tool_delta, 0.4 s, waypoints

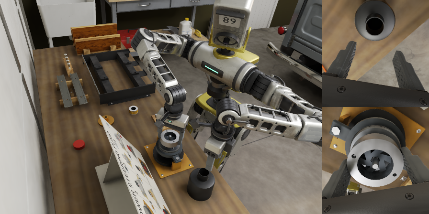R 79 711 695, 0 100 0, -92 0 40, 75. L 215 646 536, 1 100 -1, 58 0 81, 58. Base. Camera 828, 4 63 78, 100 -6 0

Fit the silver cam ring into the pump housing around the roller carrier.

R500500508500500500495 L500500500 B500500500
